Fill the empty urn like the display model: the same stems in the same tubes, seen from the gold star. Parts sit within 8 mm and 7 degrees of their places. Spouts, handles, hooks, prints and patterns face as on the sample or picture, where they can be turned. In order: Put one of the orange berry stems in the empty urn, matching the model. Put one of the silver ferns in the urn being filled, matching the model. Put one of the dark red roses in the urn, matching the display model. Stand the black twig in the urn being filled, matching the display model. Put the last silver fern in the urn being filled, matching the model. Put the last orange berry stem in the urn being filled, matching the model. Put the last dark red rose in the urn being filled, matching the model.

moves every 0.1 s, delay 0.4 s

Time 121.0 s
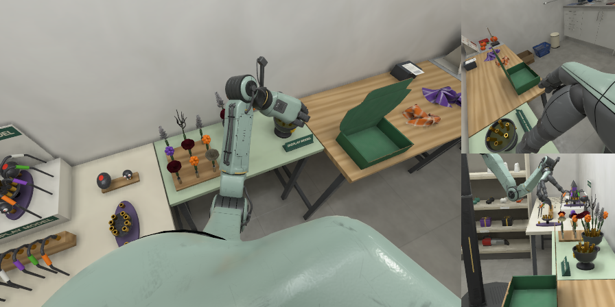C556 R551641389525573564589509455115t519487648i527625649m505626650r484626645e499652295 E459556

hold
Rm500498500
Ri497500500m500477498r500488501
Ri495500500m501448482r500451492
Ri493500499m502435455r502429465
Rm502451449r503438437
Rm502478462r503470443
Rm501495484
Rm501498492r500500491
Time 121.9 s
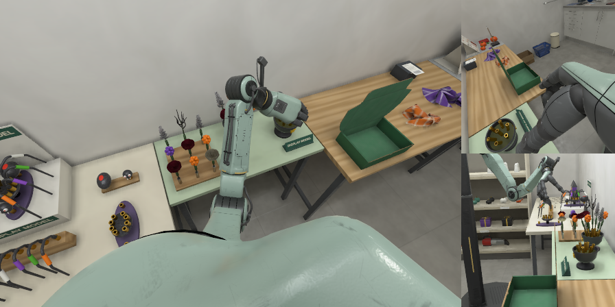C556 R551641389525573564589509455100t519487648i524625649m506588641r483595644e499652295 E459556

Ri499500500m500499495r500500498
R500500500499498500500t500503501i500497500
R499500500498495501500t500507501i500494500m500500498
R497501499497491502500t500510501i500491500
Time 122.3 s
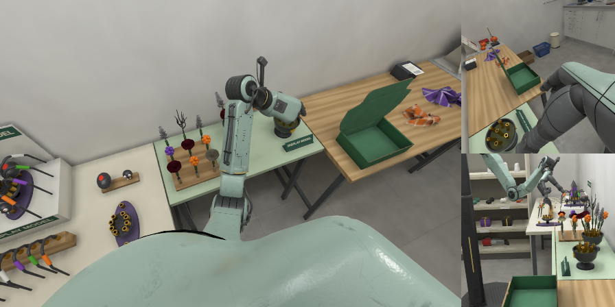C556 R551641389525573564589509455081t520487647i520621650m508553594r486549581e499652295 E459556

R495502498495488502500t500511501i500490500
R491503497495485502500t500511500i500490500
R488504497495484503500t500511500i500489500
R484506496496483503500t500510500i500489500
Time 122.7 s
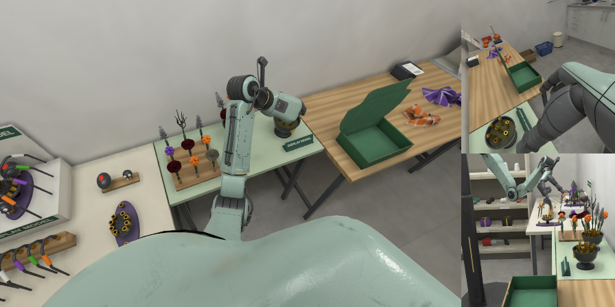C556 R551642389521574563591509460073t520492649i520615650m508552590r486549580e500652295 E459556

R481507496497482502500t500510500i500489500
R480508496497482501500t500510500i500489500
R478508496497483501500t500510500i500489500
R476510495497483501500t500509500i500489500
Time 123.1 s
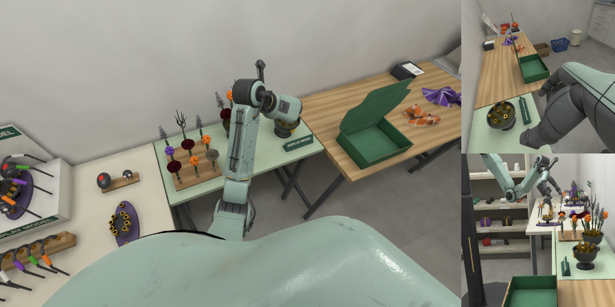C556 R546643388504580560598510481053t520505649i520602650m508552590r486549580e501653292 E459556

R474510495498482501500t500510500i501489500
R473510495498482501500t500510500i500494500
R473510496498482500500t500510500i501494500
R472510496499482500500t500510500i500496500
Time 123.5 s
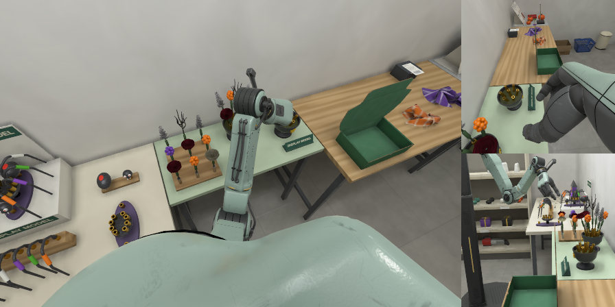C556 R535647386487582555599511507034t520517649i520589650m508552590r486549580e501657287 E459556

R471510496499482500500t500508498i501488498m500500499r500500498
R471510496499482500500t500501500i500499500m500501500r500500499
R470509496499482500500t500501500
R470510496499483500500m500500501r500500501
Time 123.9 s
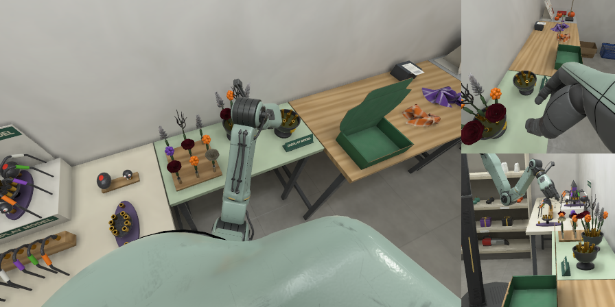C556 R523652384473584547594512533018t520529649i521580650m508552590r486549580e500660281 E459556

R471510496499483500500t500502500
R471509497499482500500
R471509497500482500500
R472509497500482501500
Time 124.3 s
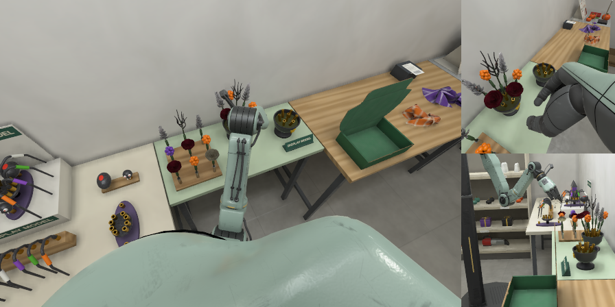C556 R508657381461585535579512560013t520533649i521577650m508553590r486549579e498663275 E459556

R472509497500482501500
R473508498501482501500
R475507499502483501500
R477507499502483501500
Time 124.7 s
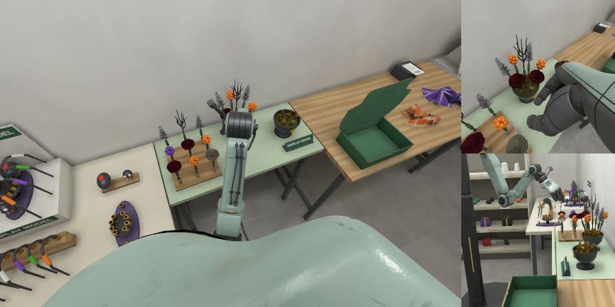C556 R496661380454585524563512577012t520534649i521578650m508552590r486549580e497663273 E459556

R478506498502482502500
R481505499503483502500
R484505499504483502500
R487504499505484502500
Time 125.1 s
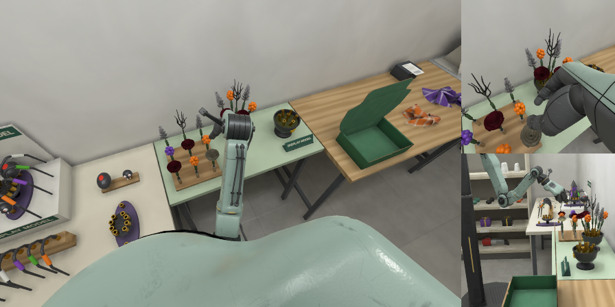C556 R484664378449585512540511591012t520534649i521578650m508552590r486549580e497664272 E459556

R490503500506486502500
R494502500505489502500
R497501500504492502500
R499500500502495501500
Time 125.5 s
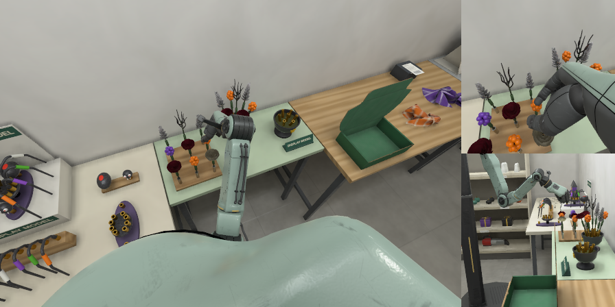C556 R475667377444583501512506599012t520534649i521578650m508552590r486549580e497664272 E459556

hold
hold
hold
R499500499
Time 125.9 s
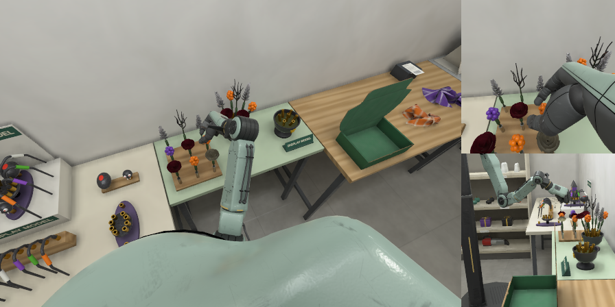C556 R473667377443582499498500600012t520534649i521578650m508552590r486549580e498663273 E459556

B500500499
R499500500
R499500500 B500500497
R498500500 B500500496
R498500500500499500500 B500500495
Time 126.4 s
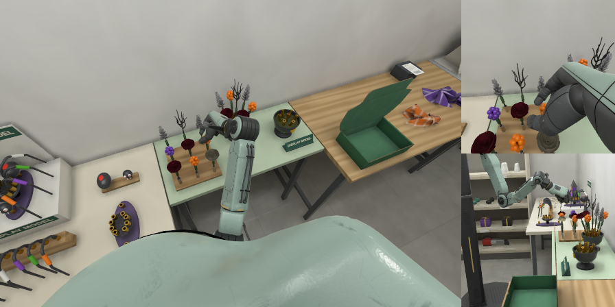C556 R473667377443582499498500600012t520534649i521578650m508552590r486549580e498663273 E459556

R497500499 B500500495
R495500499 B500500494
R494500499500499500500 B500500494
R494500498 B500500493
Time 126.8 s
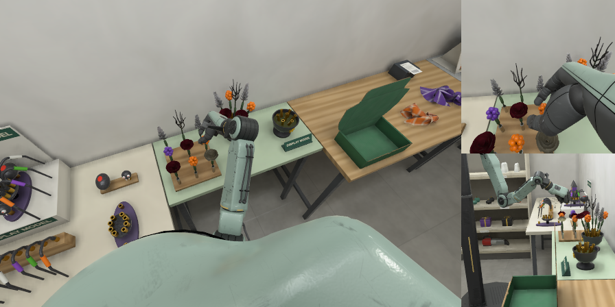C556 R472667377443582498498500600012t520534649i521578650m508552590r486549580e498664273 E459556

R493500498500499500500 B500500492
R493500498500498500500 B500500491
R492500498 B500500490
R491500498500498500500 B500500489
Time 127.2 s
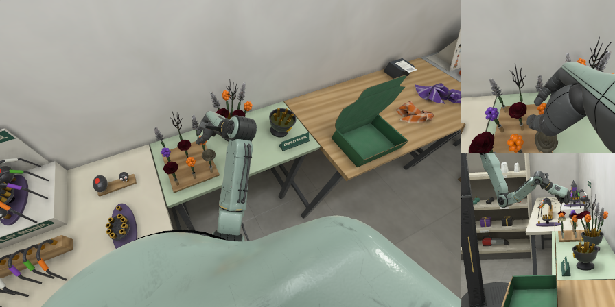C556 R470667376443582498496500600012t520534649i521578650m508552590r486549580e497664273 E459556

R490499498 B500500489
R489499498500498500500 B500500488
R488500497500497500500 B500500488
R487500496 B500500487
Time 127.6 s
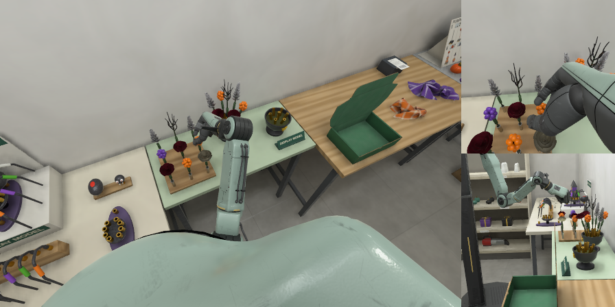C556 R466667375443582496494500600012t520534649i521578650m508552590r486549580e496664272 E459556

R487500496500498500500 B500500486
R487500496500497500500 B500500485
R486500496500497500500 B500500485
R485500495500497501500 B500500484
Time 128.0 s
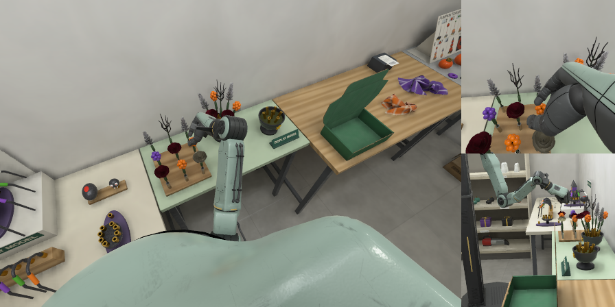C556 R462667374443582494491500600012t520534649i521578650m508552590r486549580e495664273 E459556

R484500495500497501500 B500500483
R483500494500497500500 B500500483
R483500494500497500500 B500500483
R482500493500496500500 B500500482
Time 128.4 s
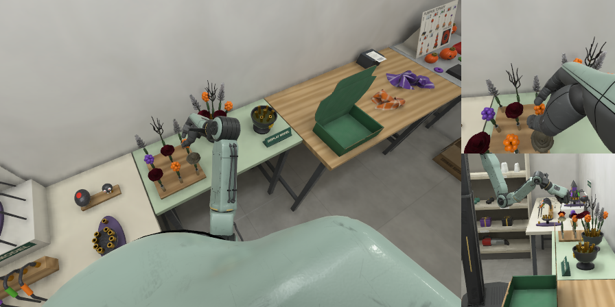C556 R456667373443582492487500599012t520534649i521578650m508552590r486549580e493664272 E459556

R482500493500496500500 B500500481
R482500493500497500500 B500500480
R482500493500497500500 B500500480
R481500492500496500500 B500500480
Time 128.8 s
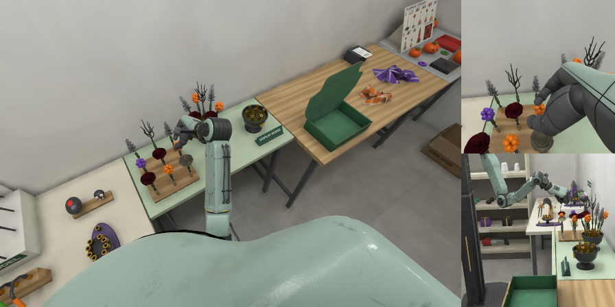C556 R448667370444582489482500598012t520534649i521578650m508552590r486549580e491664271 E459556

R480500491500496501500 B500500479
R480499490500496501500 B500500478
R480499490500496500500 B500500478
R479500490500495500500 B500500478
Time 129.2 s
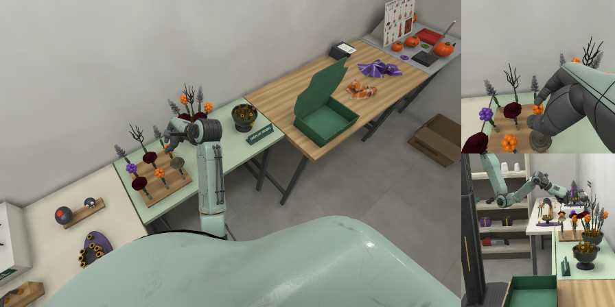C556 R440667366445582486477500597012t520534649i521578650m508552590r486549580e489664271 E459556

R478500489500495500500 B500500478
R479500488500496500500 B500500477
R479500488500496500500 B500500477
R479500488500495501500 B500500477
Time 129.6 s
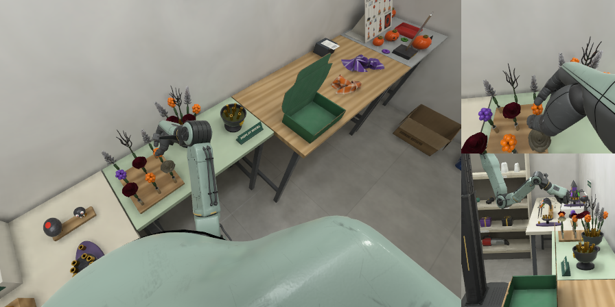C556 R431667362445582483471500596012t520534649i521578650m508552590r486549580e487665270 E459556

R479499487500495501500 B500500476
R479500486500495500500 B500500476
R479500486500495500500 B500500476
R478500485500495500500 B500500476
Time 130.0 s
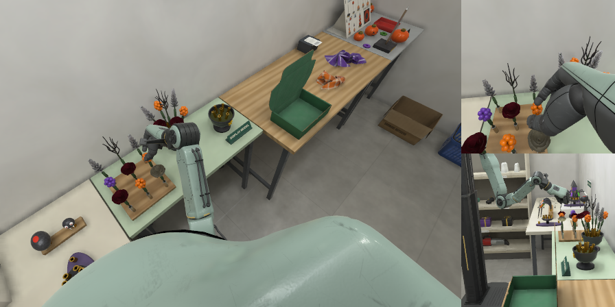C556 R421667356447582479463500593012t520534649i521578650m508552590r486549580e484665269 E459556

R478500484500496500500 B500500475
R479500484500496500500 B500500475
R480500484500495500500 B500500475
R479500483500495501500 B500500475
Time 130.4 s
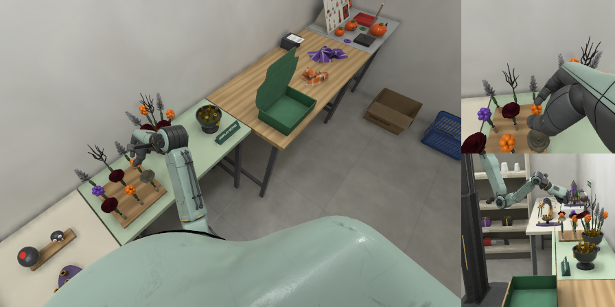C556 R412667350448582475457500590012t520534649i521578650m508552590r486549580e482665267 E459556

R479500482500495501500 B500500475
R480499482500495500500 B500500475
R480499482499495500500 B500500475
R480500481499495500500 B500500475
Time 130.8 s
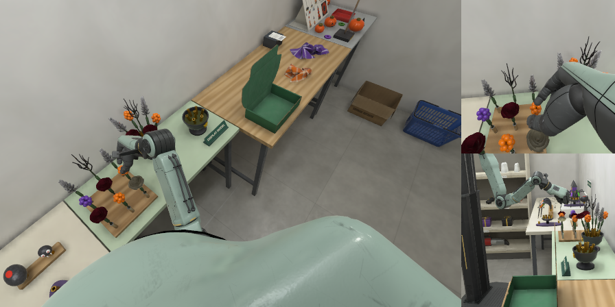C556 R403667343450582472451500587012t520534649i521578650m508552590r486549580e480665266 E459556

R480500481500495500500 B500500475
R481500481500495501500 B500500475
R482500480500495501500 B500500475
R482500479500495500500 B500500475
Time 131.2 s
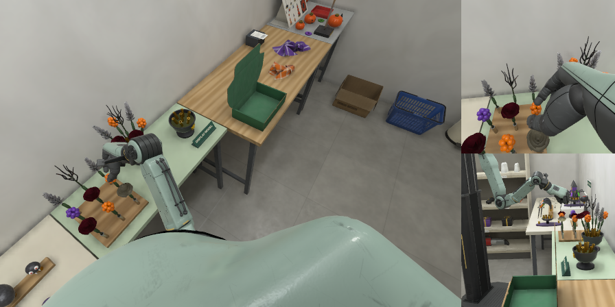C556 R393667334453582467444500583012t520534649i521578650m508552590r486549580e477665264 E459556

R482499480500495500500 B500500475
R482500480500495500500 B500500475
R483500479500495500500 B500500476
R484500478500495500500 B500500476
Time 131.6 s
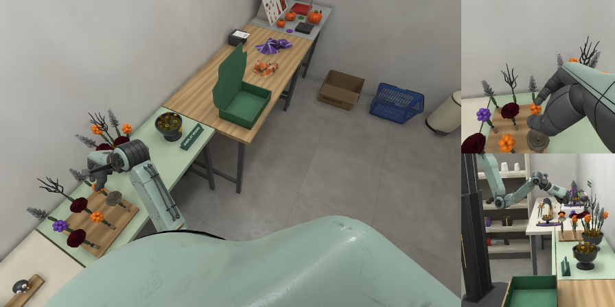C556 R386667326455582465438500579012t520534649i521578650m508552590r486549580e475665263 E459556

R484500479500495500500 B500500476
R485500479499495500500 B500500476
R485499479499495501500 B500500477
R486500479500495501500 B500500477
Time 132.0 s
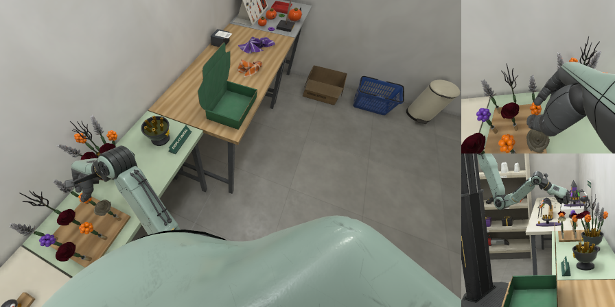C556 R378667316458582462432500574012t520534649i521578650m508552590r486549580e473665261 E459556

R487500478500495500500 B500500477
R487500478500495500500 B500500478
R487499479500496500500 B500500478
R488500479500496500500 B500500479
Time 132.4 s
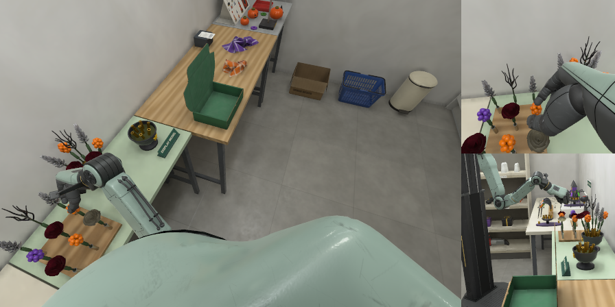C556 R372667307461582458427500568012t520534649i521578650m508552590r486549580e471665259 E459556

R489500479500495500500 B500500479
R489500479500495500500 B500500480
R489499480499496501500 B500500480
R490500480499496501500 B500500480
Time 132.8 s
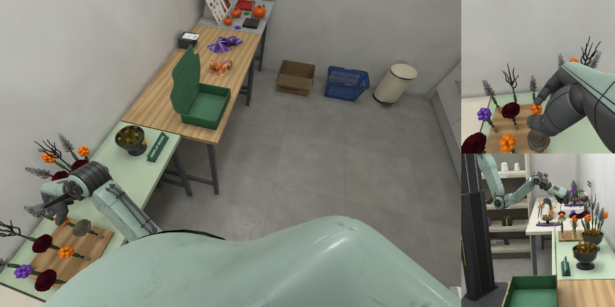C556 R366667297464582456422500563012t520534649i521578650m508552590r486549580e469665257 E459556

R492500480500496500500 B500500480
R492500481500496500500 B500500481
R492500481500496500500 B500500482
R492500480500496500500 B500500483
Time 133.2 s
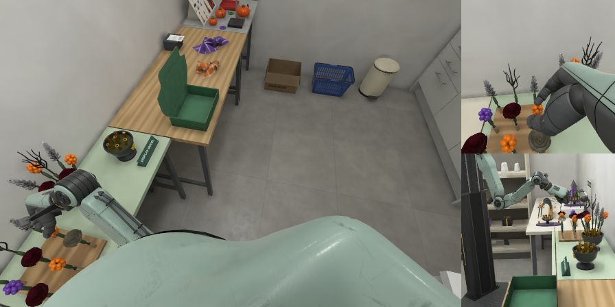C556 R361667287467582453418500557012t520534649i521578650m508552590r486549580e467665256 E459556

R493500481500497500500 B500500484
R493499482500497500500 B500500484
R494499483500497500500 B500500484
R494500485499497500500 B500500485
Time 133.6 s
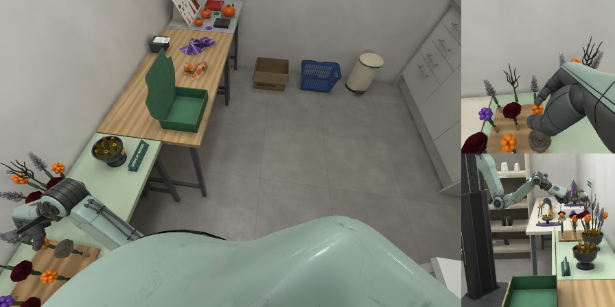C556 R358667279470582451415500552012t520534649i521578650m508552590r486549580e466665254 E459556

R495500484499497500500 B500500486
R495500484500497500500 B500500487
R496500485500497500500 B500500487
R496500486500497500500 B500500488
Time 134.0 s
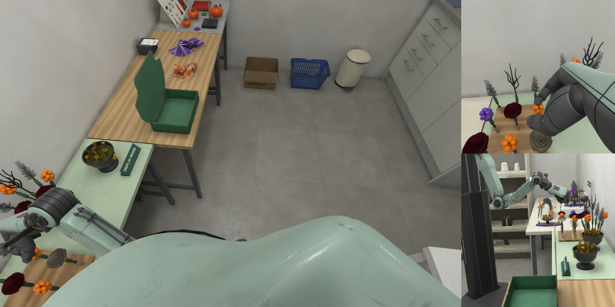C556 R355667271472582450413500549012t520534649i521578650m508552590r486549580e465665252 E459556

R496500487500497500500 B500500489
R496500487500497501500 B500500489
R497500488500498501500 B500500490
R498500489500498500500 B500500491
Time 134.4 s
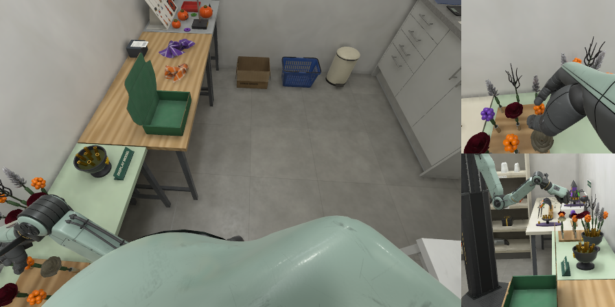C556 R353667264475582449410500544012t520534649i521578650m508552590r486549580e463665251 E459556

R497500489500498500500 B500500492
R497500490500498500500 B500500492
R498500492500498500500 B500500493
R498500492 B500500494
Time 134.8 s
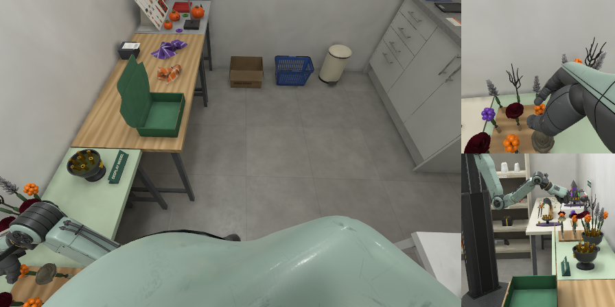C556 R351667259476582448409500541012t520534649i521578650m508552590r486549580e463665250 E459556

R499500492499499500500 B500500495
R499499493500499500500 B500500496
R499500495500499500500 B500500496
R499500496500499500500
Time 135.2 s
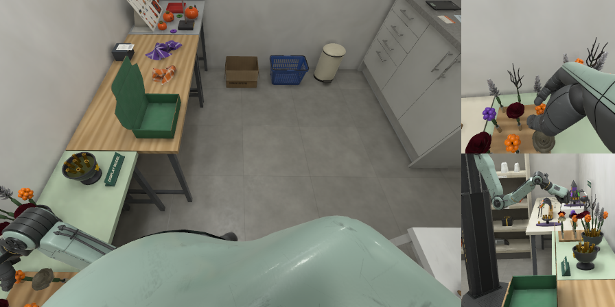C556 R350667254478582447408500538012t520534649i521578650m508552590r486549580e462665249 E459556

R499500496500499500500 B500500498
R499499496500499500500
R499500496
R500500496500499500500
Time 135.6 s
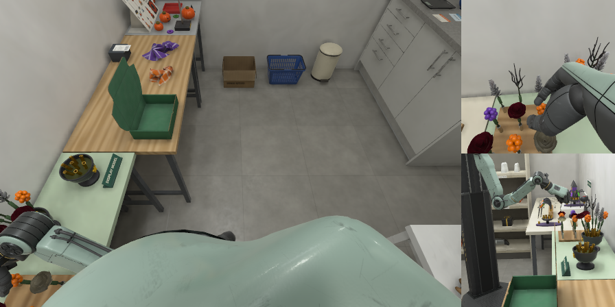C556 R350667252479582447407500537012t520534649i521578650m508552590r486549580e462665249 E459556

R501500495 B502500500
R502500496 B504500500
R503500497 B505500500
R504500497 B506500500
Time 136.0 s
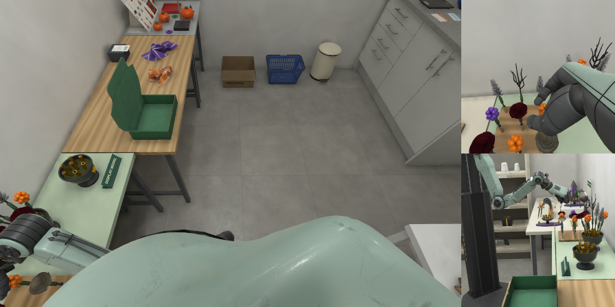C556 R350667250480582447407500536012t520534649i521578650m508552590r486549580e462665248 E459556

R505500495 B507500500
R505500494 B508500500
R506500493 B509500500
R507500492 B510500500
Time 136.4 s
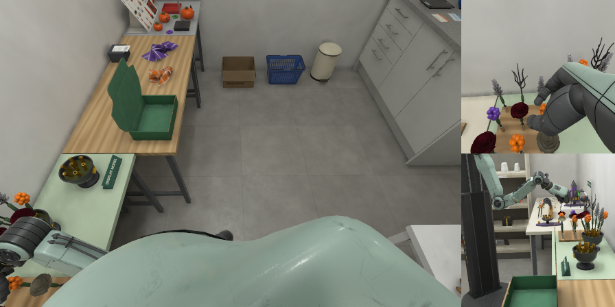C556 R351667248480582447406500535012t520534649i521578650m508552590r486549580e463665247 E459556

R507500492 B511500500
R508500491 B512500500
R508500490 B512500500
R509500490 B513500500
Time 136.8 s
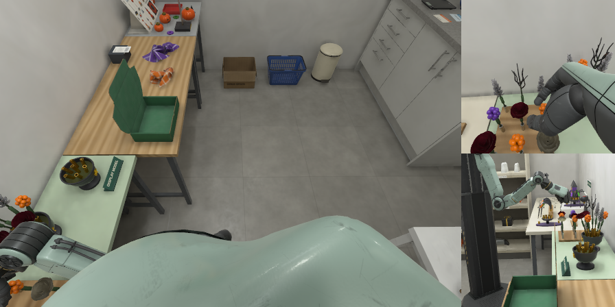C556 R353667246479582447407500536012t520534649i521578650m508552590r486549580e465666246 E459556

R510500489 B514500500
R510500489 B515500501
R509501489 B516500501
R510500488 B516500500
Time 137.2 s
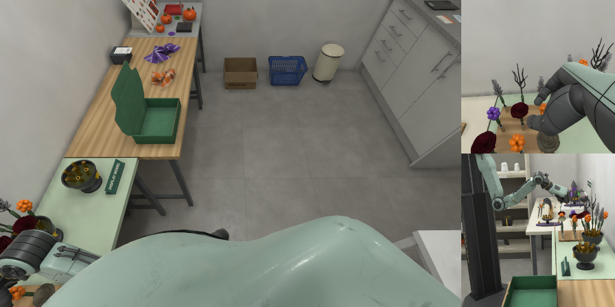C556 R357667241480582447407500536012t520534649i521578650m508552590r486549580e469667244 E459556

R510500488 B516500500
R511500488 B516500500
R511499487 B517500500
R511500487 B517500500
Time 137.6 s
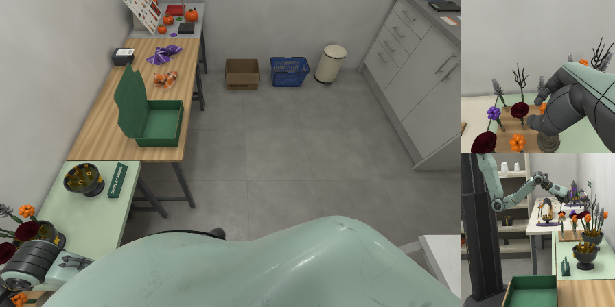C556 R362667236479582447407500535012t520534649i521578650m508552590r486549580e474668242 E459556

R511501488 B517500500
R511500488 B517500500
R511500488 B516500500
R511499487 B516500500
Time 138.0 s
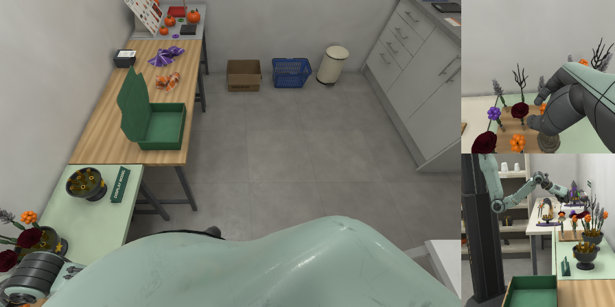C556 R366667231479582447407500536012t520534649i521578650m508552590r486549580e478669240 E459556

R511500488 B516500500
R510500489 B516500500
R509500489 B515500500
R509500489 B514500500
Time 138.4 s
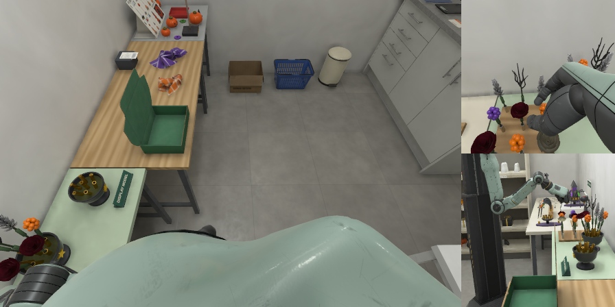C556 R371667225480582447406500535012t520534649i521578650m508552590r486549580e484670238 E459556

R509500489 B513500500
R509500490 B512500500
R508500491 B512500500
R507500492 B511500500
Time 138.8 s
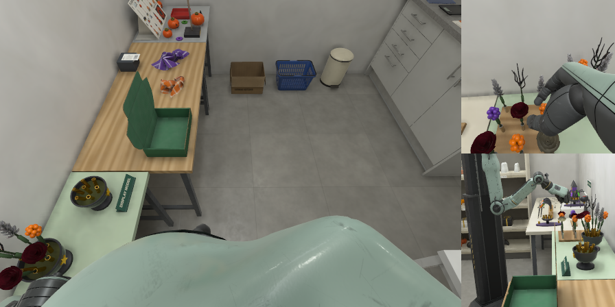C556 R375667220480582447407500536012t520534649i521578650m508552590r486549580e488670237 E459556

R506500493 B510500500
R506500494 B509500500
R506500494 B508500500
R505500494 B507500500
